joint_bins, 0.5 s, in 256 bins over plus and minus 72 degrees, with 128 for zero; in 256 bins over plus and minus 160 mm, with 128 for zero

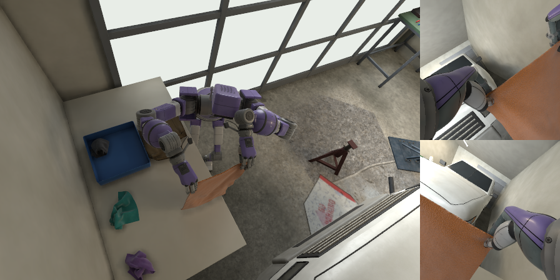R joints 153 46 -83 76 100 -62 12, 628 -180 499, 35 25 -90, 82 38 43, 0, tips 14 36 126, 19 49 125, 2 50 127, -13 47 122. L joints 153 24 -70 100 62 -106 76, 526 40 497, 43 0 -90, -89 -17 -42, 0, tips 13 -43 122, 20 -56 125, 4 -56 125, -13 -51 122. Torso joints 369. Base. Camera 906 -272 1469, -46 16 -87, 6 99 15

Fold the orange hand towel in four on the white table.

128 128 128 128 128 128 128 0 128 128 128 128 128 128 128 128 128 128 128 128 128 128 128 128 128 128 128 1 128 128 128 128 128 128 128 128 128 128 128 128 128 128 128 128
